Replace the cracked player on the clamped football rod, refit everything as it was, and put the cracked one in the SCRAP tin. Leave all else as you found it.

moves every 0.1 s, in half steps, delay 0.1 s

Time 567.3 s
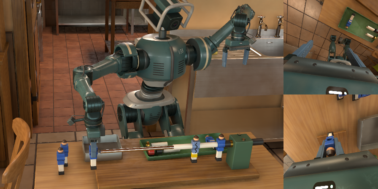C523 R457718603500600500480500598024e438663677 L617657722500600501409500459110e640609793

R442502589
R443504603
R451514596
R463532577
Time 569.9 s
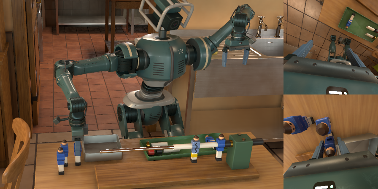C523 R442731630500600500480500598047e416666700 L617657722500600501409500459110e640609793

R511438499
R525420497500500500492
R556428496
R589448493e527488462 Le499500502
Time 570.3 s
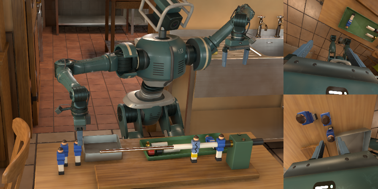C523 R448716629500600500480500598040e417664698 L617657722500600501409500459110e640609793

R610470489e538488448
R618480488e546488444
R620488489e552490442
R621488487e562486439
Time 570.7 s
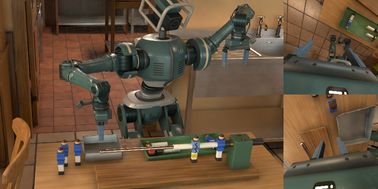C523 R472711627500600500480500598040e427662686 L617657722500600501409500459110e640609793

R623488489
R623488489
R621488487
R621488487
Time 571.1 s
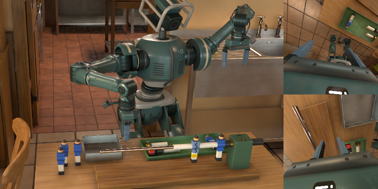C523 R499709624500600500480500598040e443659674 L617657722500600501409500459110e640609793

R620488489
R620488489
R621488487
R621488487
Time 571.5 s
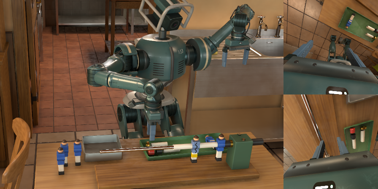C523 R525706622500600500480500598040e464657666 L617657722500600501409500459110e640609793

R619488490
R611494490
R587516492
R558540494
